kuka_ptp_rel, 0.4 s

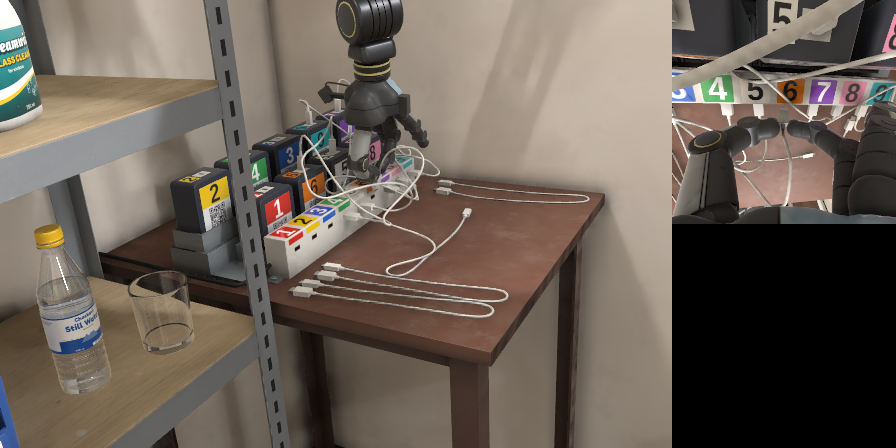R joints 15 67 -9 99 18 9 60, 669 -272 92, 7 -12 -99, -11 -99 12, 8, tips 0 -17 158, 30 117 164, 0 14 160, -30 126 156. Torso joints 822. Base. Camera 191 822 484, 43 -82 -37, -90 -43 -9

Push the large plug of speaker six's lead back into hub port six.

PTP_REL {A1 5.51, A2 -0.81, A3 6.73, A4 10.17, A5 -3.45, A6 -25.71, A7 -1.55}
GRIP(0.0)
